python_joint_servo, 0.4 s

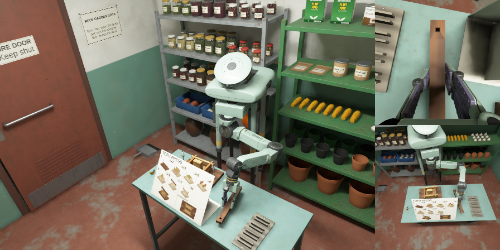R joints -79 85 76 109 99 87 -27, 731 201 860, 33 -2 -94, -3 -100 1, 33. Torso joints 605. Base. Camera 1753 653 2105, -71 -46 -53, -49 86 -10
arm.servo_j([-1.377, 1.475, 1.323, 1.901, 1.725, 1.527, -0.463])
arm.gripper.move(0.033)
torso.move(0.605)
base.move(0.000, 0.000, 0.000)

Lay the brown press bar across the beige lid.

arm.servo_j([-1.366, 1.564, 1.273, 1.881, 1.676, 1.637, -0.753])
arm.gripper.move(0.000)
